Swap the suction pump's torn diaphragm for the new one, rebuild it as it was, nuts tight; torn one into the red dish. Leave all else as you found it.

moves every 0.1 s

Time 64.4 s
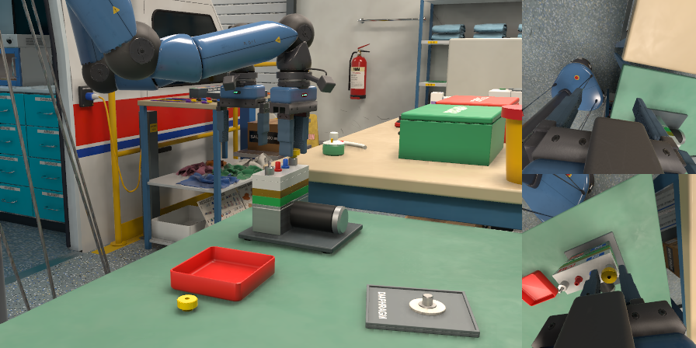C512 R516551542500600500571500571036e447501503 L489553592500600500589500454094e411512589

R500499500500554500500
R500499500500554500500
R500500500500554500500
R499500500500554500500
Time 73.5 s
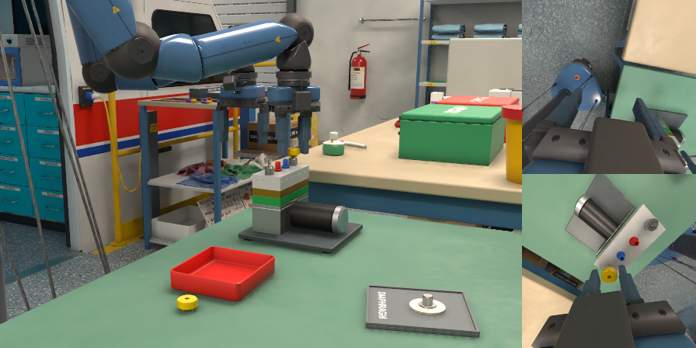C512 R516551542500600500404500471035e447501503 L489553592500600500589500454094e411512589

R500500500501551500500
R500500500501552500500
R500499500500549500480
R500499500500531500500
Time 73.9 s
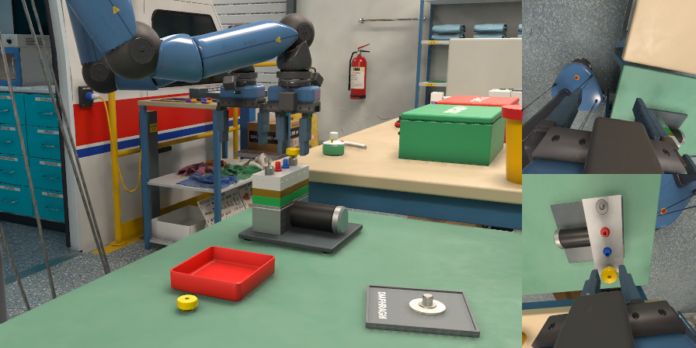C512 R516551542500600500411500546035e447501503 L489553592500600500589500454094e411512589

R499500500500513500500
hold
hold
R500500500500500500500
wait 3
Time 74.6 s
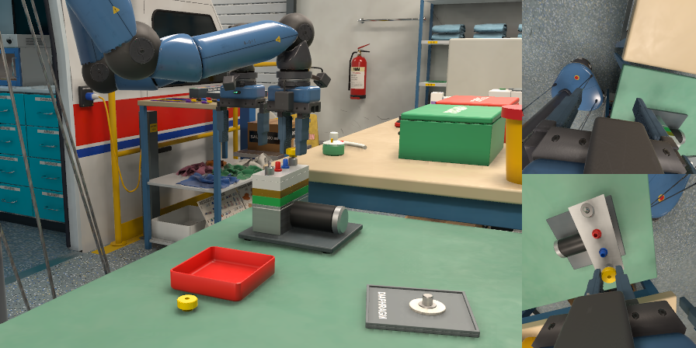C512 R516551542500600500417500556025e447501503 L489553592500600500589500454094e411512589

R500500500500478500500
R500499500500456500500
R500499500500450500500
R500499500500449499500
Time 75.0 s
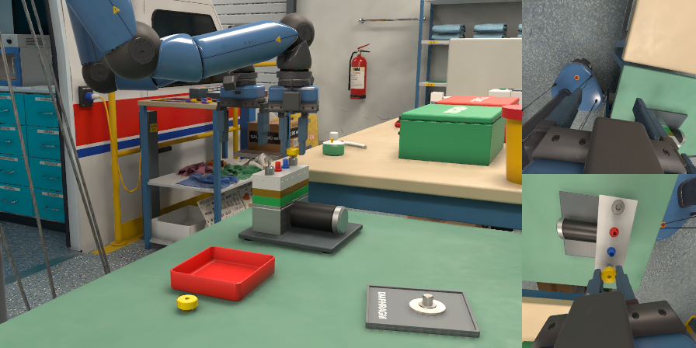C512 R516551542500600500400500507025e447501503 L489553592500600500589500454094e411512589

R500499500500448499500
R500499500500449500500
R500499500500449500500
R500499500500448499500
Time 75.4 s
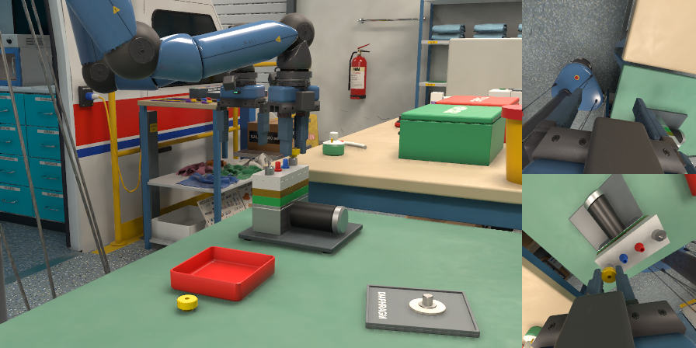C512 R516551542500600500424500435025e447501503 L489553592500600500589500454094e411512589

R500498500500449499500
R500498500500449500500
R500498500500448500500
R500498500500448499500
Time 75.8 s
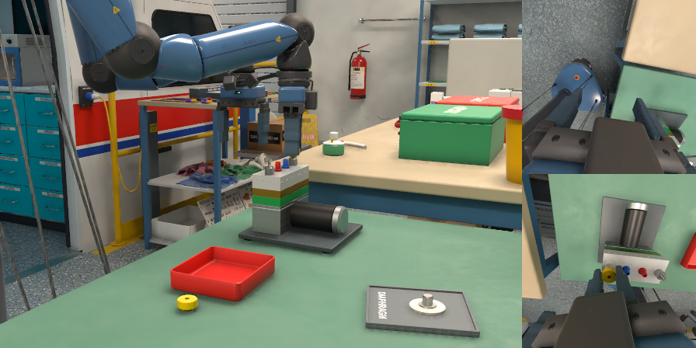C512 R516551542500600500493500400025e447501503 L489553592500600500589500454094e411512589

R500498500500449499500
R500498500500449500500
R500498500500449500500
R500497500500448500500
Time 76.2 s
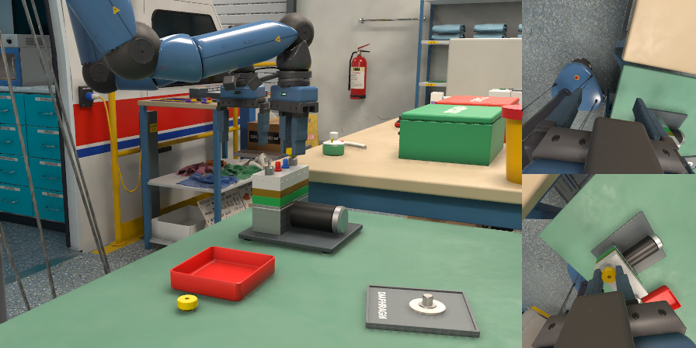C512 R516551542500600500566500425025e446501503 L490553592500600500589500454094e411512589

R500497500500448500500
R500497501500449500500
R500497501500449500500
R500497501500449500500
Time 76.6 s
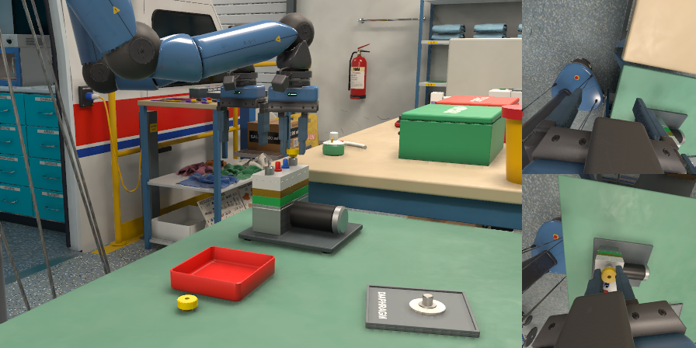C512 R516551542500600500600500494025e447501503 L490553592500600500589500454094e411512589

R500497500500449500500
R500497500500448500500
R500497500500448500500
R499499500500449500500
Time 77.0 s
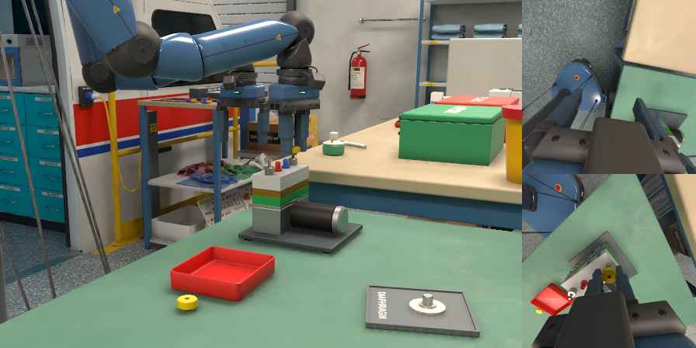C512 R516550542500600500575500567025e447501503 L489553592500600500589500454094e411512589

R499500500500449500500
R499500500500452500500
R500500500500471500500
R500500500500490500500
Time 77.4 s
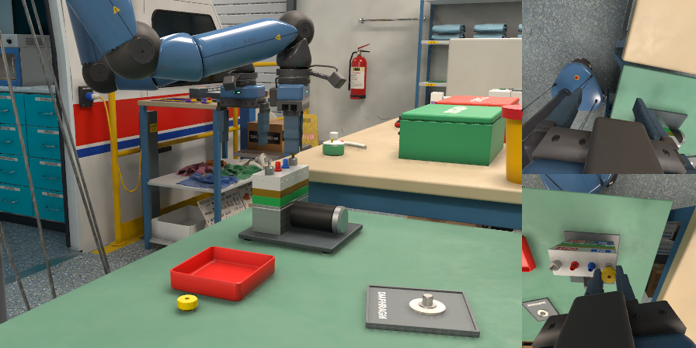C512 R516550542500600500520500598025e447501503 L489553592500600500589500454094e411512589

hold
hold
R499493500
R499486498500501500500
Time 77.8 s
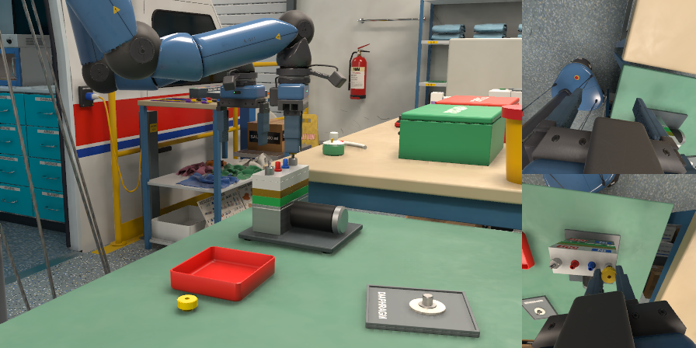C512 R516549542500600500519500598025e447501503 L489553592500600500589500454094e411512589

R497482488500504500500
R494482476500508500500
R491490464500512500500
R489499455500515500500
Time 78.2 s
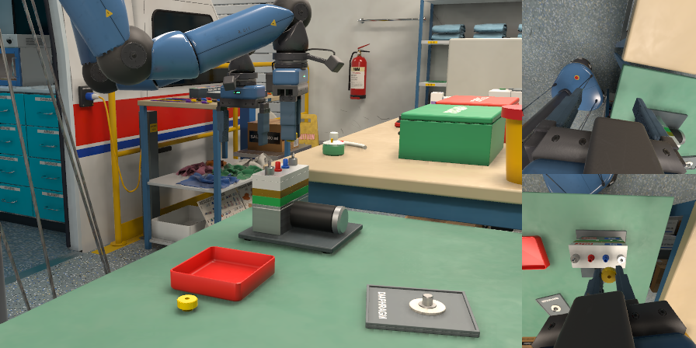C512 R514542532501600500530499595025e444503498 L489553592500600500589500454094e411512589

R489505452500516501500
R489508452499516501500
R489511453499516500500
R489512453499516500500
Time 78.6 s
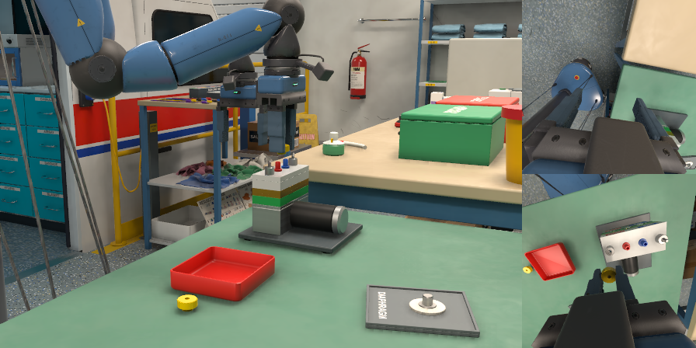C512 R509546511500600500552499585025e435508489 L489553592500600500589500454094e411512589

R489513454500516500500
R489514454500515500500
R489515454499515500500
R489516454499515500500
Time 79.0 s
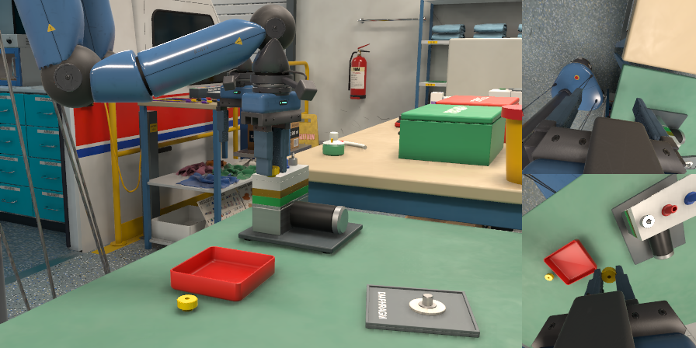C512 R504552490500600500571499570025e426511483 L489553592500600500589500454094e411512589

R489517455500515500500
R490517456500515500500
R490518456499515500500
R490519456499515500500
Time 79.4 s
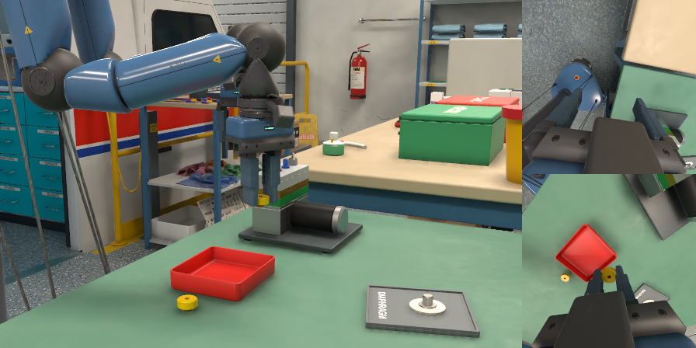C512 R500560470500600501586499552025e421512479 L489553592500600500589500454094e411512589

R489521456499515500500
R490521456499515500500
R491522457499514500500
R491524458500514500500
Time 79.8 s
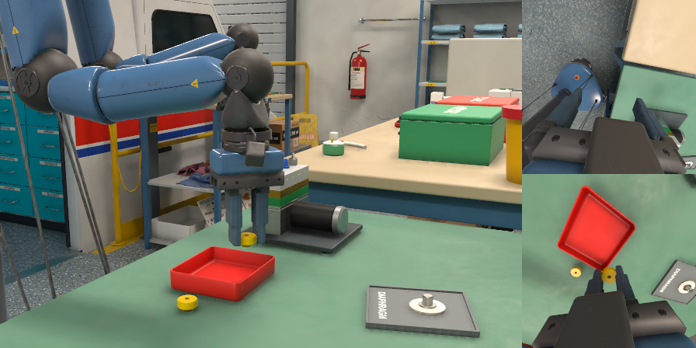C512 R495570450500600500595500531025e419512476 L489553592500600500589500454094e411512589

R491527461500513500500
R492529464499512500500
R494528474499509500500
R497525485499505500500
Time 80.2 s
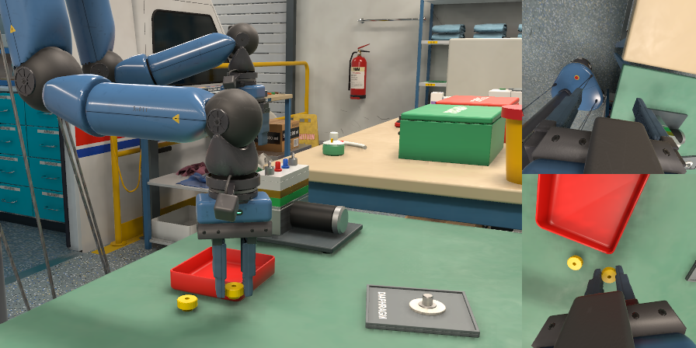C512 R491582435500600501599500513025e422512473 L489553592500600500589500454094e411512589

R499516494
R500507499500500499517
R501502500500500499500
R500501500
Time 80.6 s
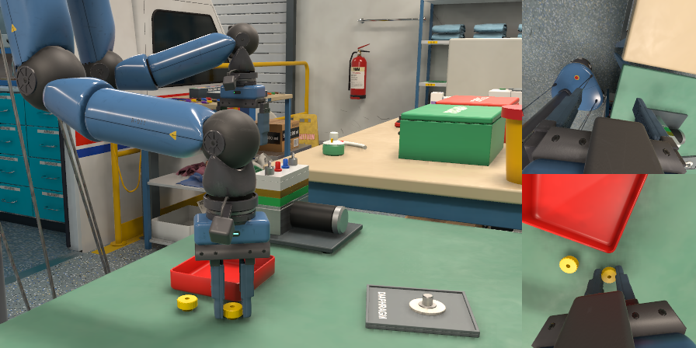C512 R491587434501600500599499512025e423511472 L489553592500600500589500454094e411512589

hold
hold
hold
hold
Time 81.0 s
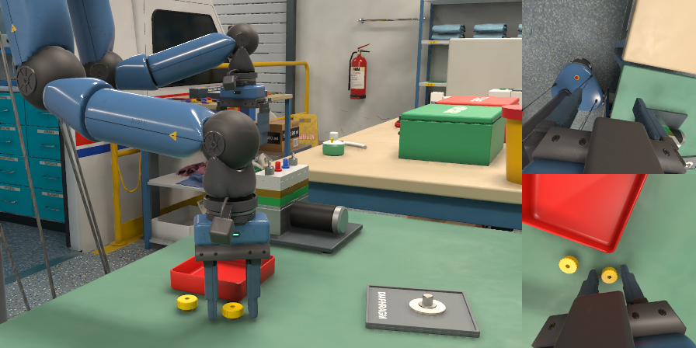C512 R491587434501600500599499512042e423511472 L489553592500600500589500454094e411512589

hold
R500490506
R502480514500501500500
R504475527
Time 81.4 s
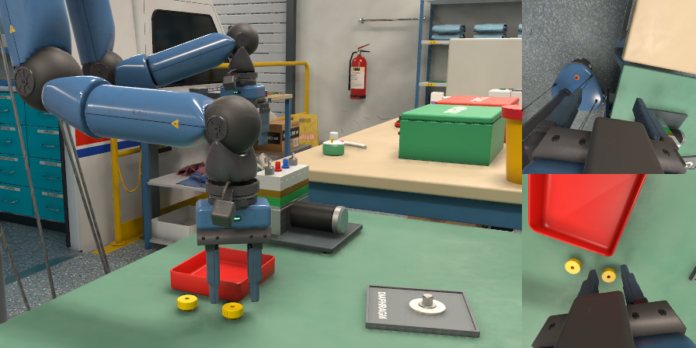C512 R492581438501600500599499511042e421512473 L489553592500600500589500454094e411512589

R506474539500501500500
R507474545500502500500
R507475547500502501500
R507476547501502501500
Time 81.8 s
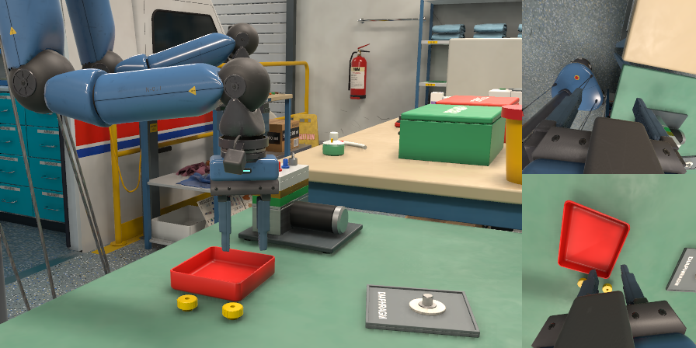C512 R495570458500600499600500508042e417512478 L489553592500600500589500454094e411512589

R507476547501502500492
R507477547501502500500
R507478547501502500500
R508477548501502500500
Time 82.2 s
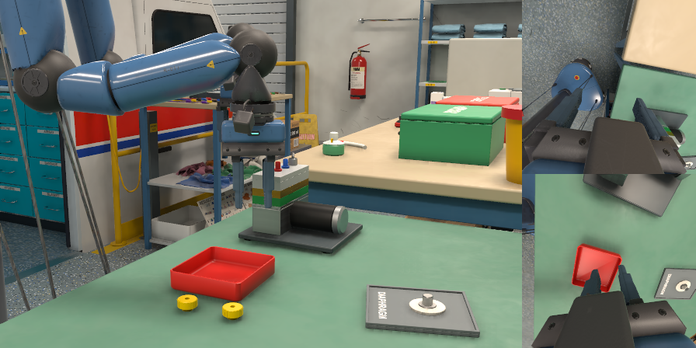C512 R498560479500600500600500505034e418512480 L489553592500600500589500454094e411512589

R508478549500502500500
R508479549500502500500
R508480548501502500500
R508481549501502500500
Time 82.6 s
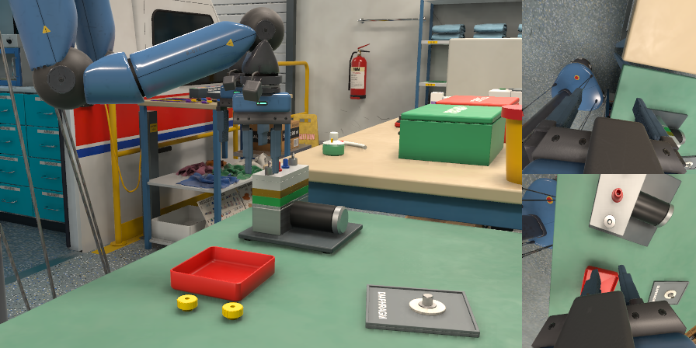C512 R501551500501600499600499502034e424511484 L489553592500600500589500454094e411512589

R508482549501502500500
R507486544501502500500
R506492536
R504499521
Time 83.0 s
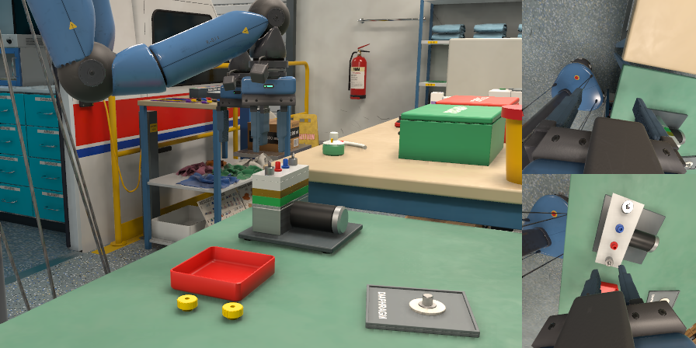C512 R504546518501600500600499500034e431509490 L489553592500600500589500454094e411512589

R501504507
hold
hold
hold
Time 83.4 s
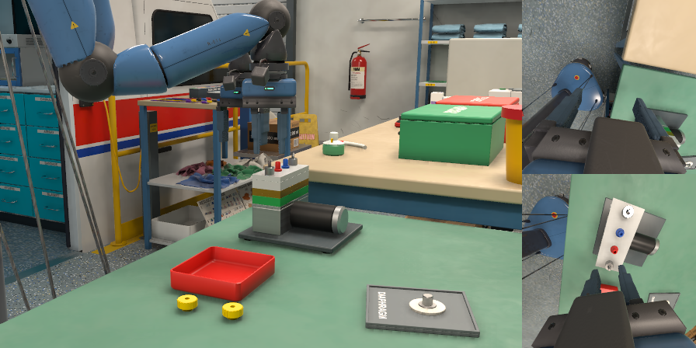C512 R504547519501600500600499500034e432509491 L489553592500600500589500454094e411512589

hold
R500508500500501501500
R500516500
R500519499
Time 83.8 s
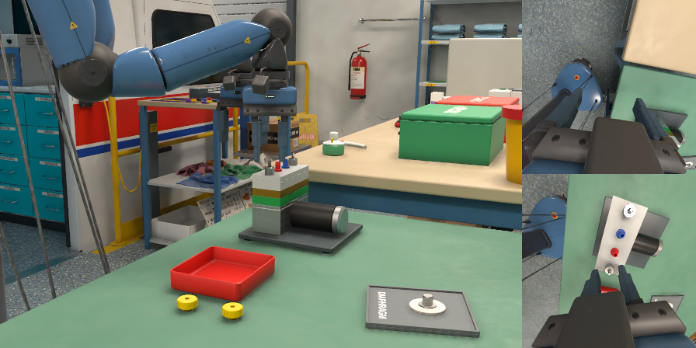C512 R504551519500600500600500499034e432509491 L489553592500600500589500454094e411512589

R500517499
R500512500
R499507500
hold
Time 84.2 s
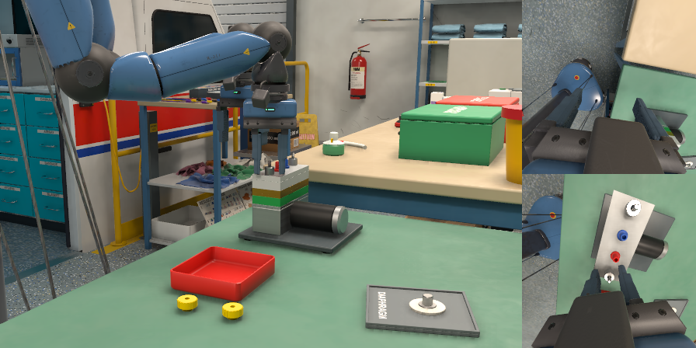C512 R504556518500600500600500499034e431509490 L489553592500600500589500454094e411512589

hold
R500499500500500500474
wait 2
R500500500
hold
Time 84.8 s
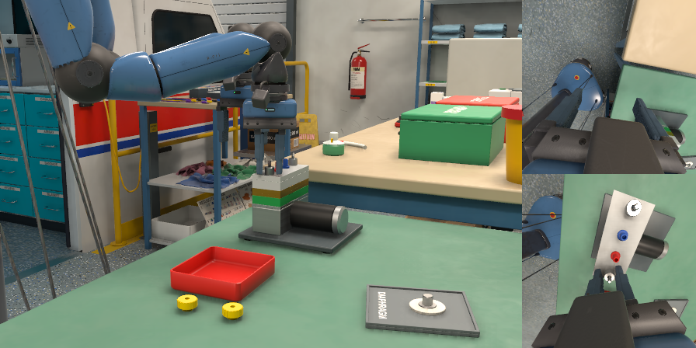C512 R504556518500600500600500499018e430510490 L489553592500600500589500454094e411512589

hold
hold
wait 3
R500492500
R500484500
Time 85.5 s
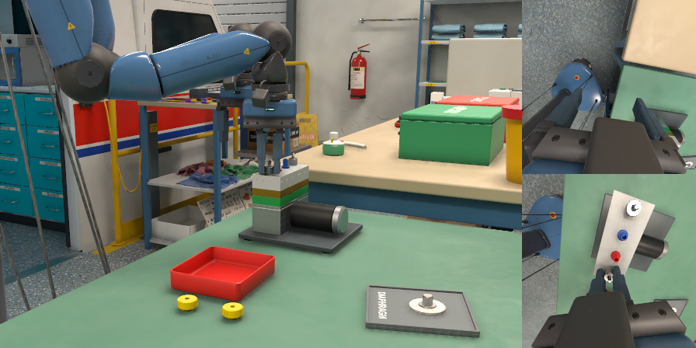C512 R504555518500600500600500499016e431509490 L489553592500600500589500454094e411512589

R500479500
R498480499
R489490494500501500500
R479502487
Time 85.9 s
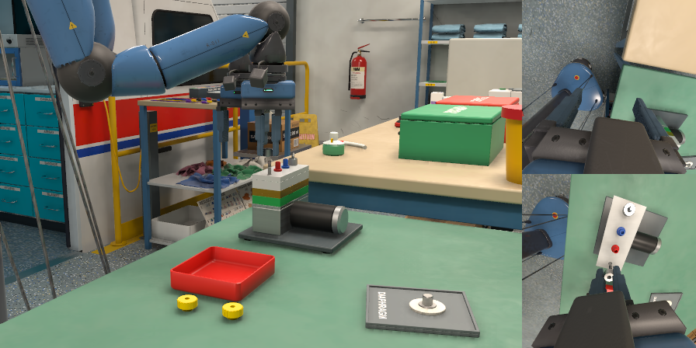C512 R502548517500600500600500498016e430510490 L490553592500600500589500454094e411512589

R470515482500502500500
R466525481500503500500
R466531481500503500500
R468533481500503500500
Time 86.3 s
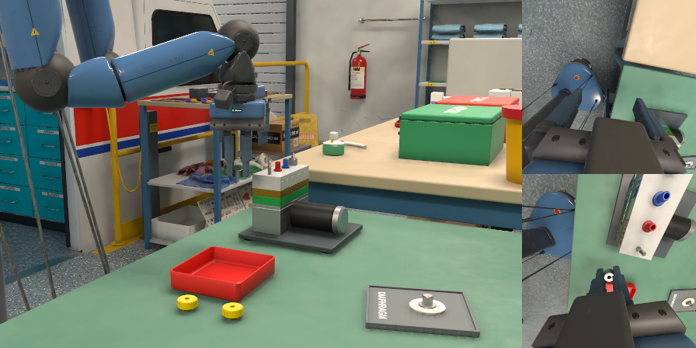C512 R488558509500600500600500495016e414513483 L489553592500600500589500454094e411512589

R470535482
R472536484499502500500
R475539486499503500500
R479541488
